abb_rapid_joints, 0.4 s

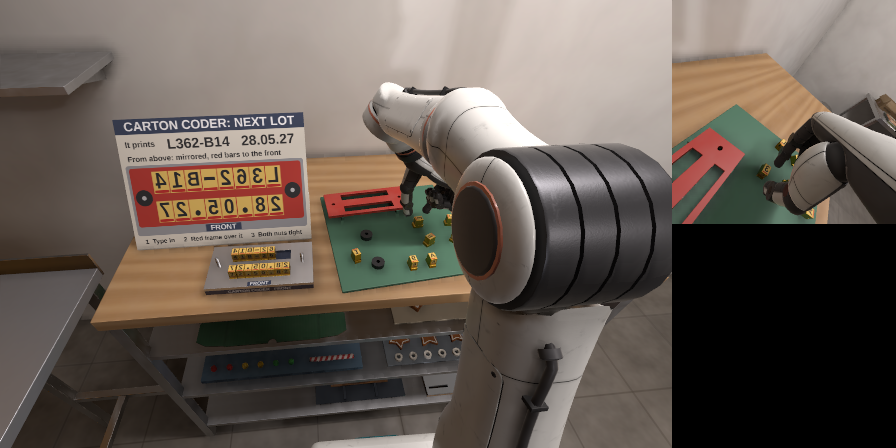R joints -2 12 99 -60 82 72, 609 -100 77, -1 5 -100, 17 -98 -5, 17, tips 29 33 177, 30 81 178, 9 62 105, -14 57 94, -31 56 87. Torso joints 381. Base. Camera 24 150 593, 73 -5 -68, -7 -100 0
MoveAbsJ [-1.8,11.5,98.6,-60.1,81.9,71.6], vmax, fine, tool0;
g_MoveTo 17.3;
Set_thumb [29.3,32.6,177.2];
Set_index [29.8,80.6,178.3];
Set_middle [8.6,61.9,105.4];
Set_ring [-13.8,56.9,93.9];
Set_little [-31.0,55.7,87.3];
Set_torso [381.0];
Set_base [0.0,0.0,0.0];

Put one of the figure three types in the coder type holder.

MoveAbsJ [-0.7,12.9,97.5,-60.9,83.0,72.5], vmax, fine, tool0;
g_MoveTo 17.6;
Set_thumb [29.7,32.0,177.1];
Set_middle [8.5,61.2,105.7];
Set_ring [-13.8,56.9,93.8];
Set_little [-31.2,55.4,87.0];
Set_base [-0.1,0.0,0.0];
